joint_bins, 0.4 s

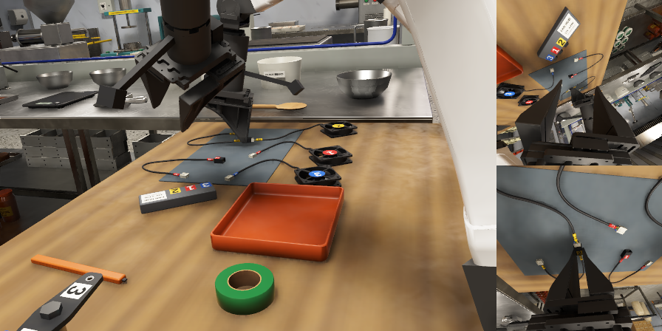R joints 9 42 68 58 85 -11, 509 -225 23, 19 11 -98, -34 94 4, 12. L joints 31 24 79 42 76 -74, 499 34 139, 35 -49 -79, 84 -20 50, 58. Camera 147 532 275, 40 -84 -35, -91 -40 -9

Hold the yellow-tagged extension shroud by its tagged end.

110 140 97 156 82 125 6 152 140 123 116 121 81 140
